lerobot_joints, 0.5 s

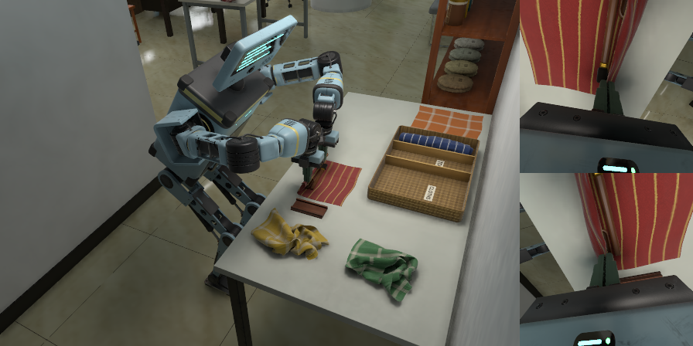R joints 140 25 -106 107 102 -78 -11, 472 -77 847, 0 -1 -100, 100 0 0, 2. L joints 138 24 -102 106 100 -80 -11, 477 69 847, 0 0 -100, -100 1 0, 2. Torso joints 299. Base. Camera 960 -1243 1825, -41 69 -60, 88 47 -7
{"right_j1.pos": 140.4, "right_j2.pos": 24.8, "right_j3.pos": -105.7, "right_j4.pos": 107.0, "right_j5.pos": 102.1, "right_j6.pos": -78.0, "right_j7.pos": -10.9, "right_grip.pos": 2, "left_j1.pos": 137.7, "left_j2.pos": 24.2, "left_j3.pos": -102.4, "left_j4.pos": 105.7, "left_j5.pos": 100.1, "left_j6.pos": -80.3, "left_j7.pos": -11.1, "left_grip.pos": 2, "t1.pos": 298.5, "forward.pos": 0.0, "left.pos": 0.0, "turn_left.pos": 0.0}

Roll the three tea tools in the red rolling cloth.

{"right_j1.pos": 139.6, "right_j2.pos": 24.0, "right_j3.pos": -106.3, "right_j4.pos": 103.7, "right_j5.pos": 101.4, "right_j6.pos": -77.5, "right_j7.pos": -13.3, "right_grip.pos": 0, "left_j1.pos": 136.5, "left_j2.pos": 23.5, "left_j3.pos": -102.7, "left_j4.pos": 102.3, "left_j5.pos": 99.3, "left_j6.pos": -80.1, "left_j7.pos": -13.6, "left_grip.pos": 1, "t1.pos": 297.5, "forward.pos": 0.1, "left.pos": 0.2, "turn_left.pos": 0.0}
